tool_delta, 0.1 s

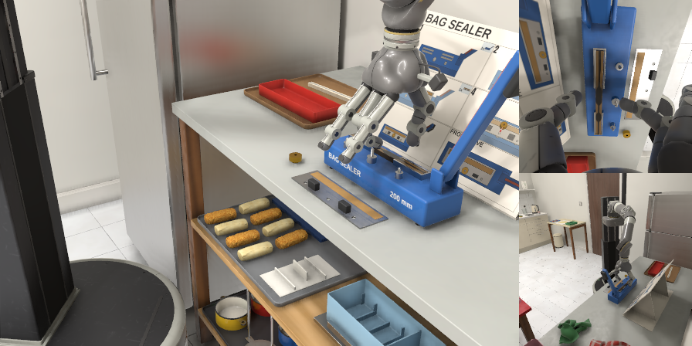R 233 447 995, 0 100 0, -87 0 -49, 63, tips 0 -54 176, 30 124 157, 0 33 162, -30 124 157. Base. Camera 547, -1 46 89, 100 1 0

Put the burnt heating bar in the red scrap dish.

R497492511501500500481t500512490i500500500m500491498r500500500 B500500500
